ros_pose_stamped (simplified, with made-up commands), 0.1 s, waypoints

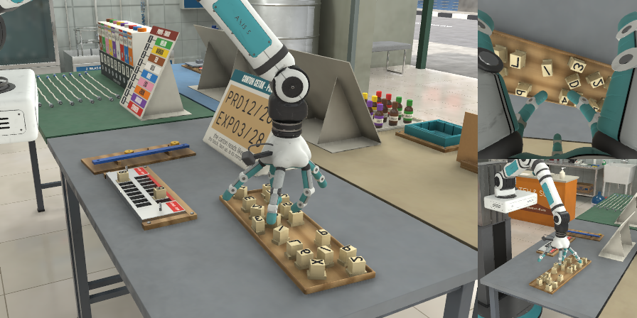R 625 -160 81, -1 0 -100, 59 81 -1, 158, tips 0 -119 127, 112 -36 129, 16 21 146, -69 95 130, -25 -8 147. Base. Camera 197 -1053 530, 33 88 -34, 94 -34 0
pose: {position: {x: 0.6253, y: -0.1598, z: 0.0812}, orientation: {x: -0.310, y: -0.951, z: 0.001, w: 0.007}}
gripper: {position: 0.1581}
thumb: {thumb_x: 0.0000, thumb_y: -0.1188, thumb_z: 0.1269}
index: {index_x: 0.1118, index_y: -0.0362, index_z: 0.1292}
middle: {middle_x: 0.0157, middle_y: 0.0211, middle_z: 0.1465}
ring: {ring_x: -0.0687, ring_y: 0.0948, ring_z: 0.1295}
little: {little_x: -0.0254, little_y: -0.0080, little_z: 0.1466}
base: {forward: 0.0000, left: 0.0000, turn_left: 0.000}

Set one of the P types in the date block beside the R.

pose: {position: {x: 0.6656, y: -0.2163, z: 0.0771}, orientation: {x: -0.409, y: -0.912, z: 0.000, w: 0.001}}
gripper: {position: 0.1579}
thumb: {thumb_x: 0.0000, thumb_y: -0.1187, thumb_z: 0.1265}
index: {index_x: 0.1115, index_y: -0.0364, index_z: 0.1295}
middle: {middle_x: 0.0159, middle_y: 0.0215, middle_z: 0.1467}
ring: {ring_x: -0.0682, ring_y: 0.0943, ring_z: 0.1303}
little: {little_x: -0.0260, little_y: -0.0080, little_z: 0.1467}
